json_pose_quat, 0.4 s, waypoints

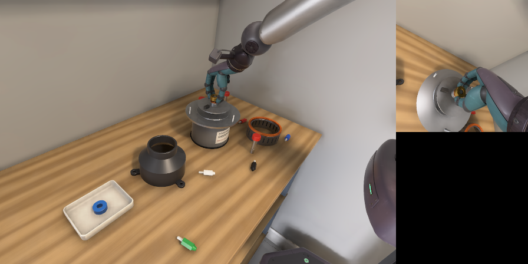R 604 -35 166, -1 -2 -100, 91 -40 0, 21, tips 16 29 124, 23 66 125, 7 64 125, -10 41 57, -22 41 52. Base. Camera 311 545 483, 42 -70 -58, -82 -56 8
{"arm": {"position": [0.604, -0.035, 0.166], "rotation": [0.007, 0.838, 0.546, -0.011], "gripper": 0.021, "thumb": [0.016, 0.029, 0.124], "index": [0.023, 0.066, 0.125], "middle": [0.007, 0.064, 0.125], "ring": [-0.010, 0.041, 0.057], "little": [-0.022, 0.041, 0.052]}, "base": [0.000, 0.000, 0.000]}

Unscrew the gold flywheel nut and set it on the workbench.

{"arm": {"position": [0.605, -0.036, 0.166], "rotation": [0.004, 0.676, 0.737, -0.010], "gripper": 0.006, "thumb": [0.016, 0.047, 0.119], "index": [0.022, 0.057, 0.123], "middle": [0.006, 0.057, 0.122], "ring": [-0.010, 0.042, 0.056], "little": [-0.022, 0.042, 0.051]}}
